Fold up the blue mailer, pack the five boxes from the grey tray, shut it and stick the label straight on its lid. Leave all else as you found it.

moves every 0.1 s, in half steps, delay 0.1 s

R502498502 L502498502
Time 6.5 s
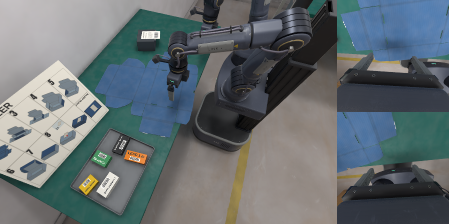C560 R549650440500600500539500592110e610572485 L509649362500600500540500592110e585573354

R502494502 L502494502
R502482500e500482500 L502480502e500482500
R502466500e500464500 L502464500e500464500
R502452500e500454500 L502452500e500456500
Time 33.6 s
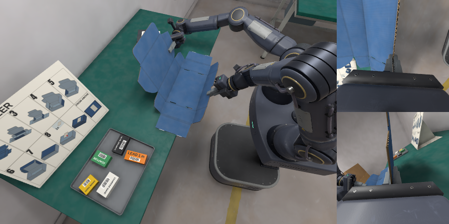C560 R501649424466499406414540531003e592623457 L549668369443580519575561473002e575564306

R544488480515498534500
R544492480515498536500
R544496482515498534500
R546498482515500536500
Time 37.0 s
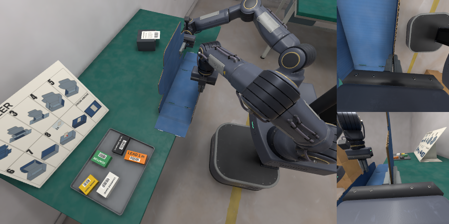C560 R513646420467499405405500533003e604616464 L540665372500600498594499467003e559578302

L500498498500500500540
L500498498500500500531
hold
hold
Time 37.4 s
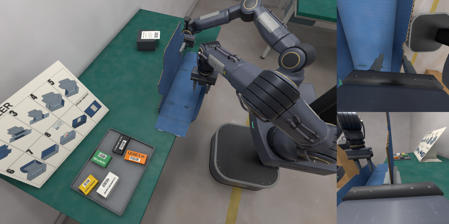C560 R513646420467499406406500533003e604616464 L540665372500600498594499467055e559578302

L498498500
L488498504504500499500
L476500513506500501500
L465500529505500505500
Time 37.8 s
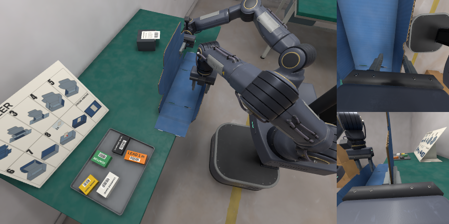C560 R513646420467499406406500533003e604616464 L538665373500600499594499467055e559579303

L461500539503500510500
L461504541503500510500
L465508539505500509500
L470510530506500511500
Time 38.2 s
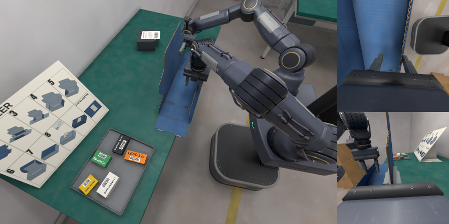C560 R513646420467499405405499533003e604616464 L530666381495600501594505467055e557582308

L477512521506500511500
L481512513505500509500
L485500494504496503460
L491466463507484493460
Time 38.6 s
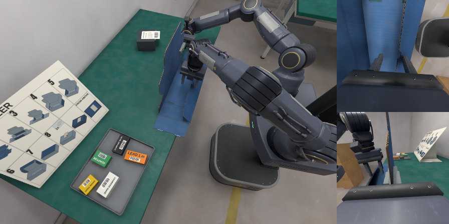C560 R513646420467499406406499533003e604616464 L525668384490599504594511468055e556585311

L491446435512472482460
L488456427515462474460
L483478430516454468462
L479490432516452466500e482520428
